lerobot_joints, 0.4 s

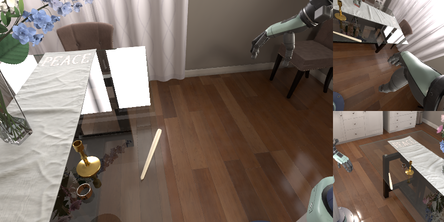R joints -22 -13 -42 104 6 51 -25, 410 -142 355, 0 0 -100, 100 0 0, 83, tips 15 -2 124, 21 95 125, 4 97 125, -13 97 122, -28 98 106. Camera 318 535 667, 45 -59 -67, -80 -60 -2
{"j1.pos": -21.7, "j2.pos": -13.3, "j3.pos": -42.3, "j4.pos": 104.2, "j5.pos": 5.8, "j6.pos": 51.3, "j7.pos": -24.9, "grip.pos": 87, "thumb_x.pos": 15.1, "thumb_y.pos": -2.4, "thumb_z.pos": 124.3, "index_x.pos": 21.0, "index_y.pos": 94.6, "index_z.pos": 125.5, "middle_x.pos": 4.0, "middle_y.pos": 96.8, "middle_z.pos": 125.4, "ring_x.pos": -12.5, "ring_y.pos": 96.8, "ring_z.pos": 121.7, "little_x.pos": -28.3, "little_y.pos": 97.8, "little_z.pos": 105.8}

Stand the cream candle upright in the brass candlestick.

{"j1.pos": -25.4, "j2.pos": -5.7, "j3.pos": -39.2, "j4.pos": 105.1, "j5.pos": 10.0, "j6.pos": 44.3, "j7.pos": -22.7, "grip.pos": 58, "thumb_x.pos": 15.0, "thumb_y.pos": 9.9, "thumb_z.pos": 124.6, "index_x.pos": 21.0, "index_y.pos": 82.8, "index_z.pos": 125.3, "middle_x.pos": 4.0, "middle_y.pos": 80.5, "middle_z.pos": 125.4, "ring_x.pos": -12.5, "ring_y.pos": 81.1, "ring_z.pos": 121.8, "little_x.pos": -27.2, "little_y.pos": 86.2, "little_z.pos": 109.4}
